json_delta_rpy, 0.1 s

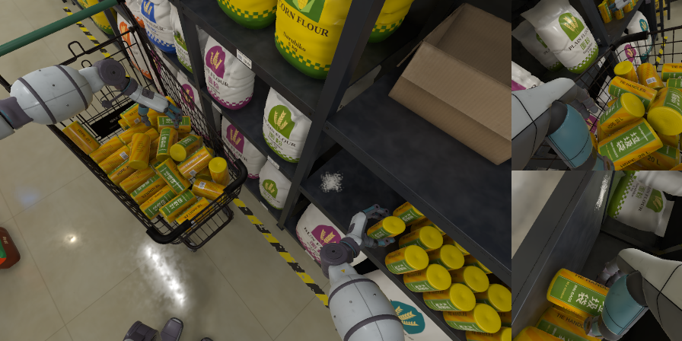R 758 -534 795, 44 -88 -21, 90 45 0, 53, tips 21 22 153, 30 95 154, 6 95 154. L 768 374 831, -4 3 -100, -46 89 4, 90, tips 21 -3 153, 30 -113 154, 6 -113 154. Base. Camera 349 -226 1675, 42 19 -89, 44 -90 2

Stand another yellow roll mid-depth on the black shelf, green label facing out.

{"right": {"position": {"x": 3.8, "y": -2.7, "z": -0.3}, "grip": 0.32}}
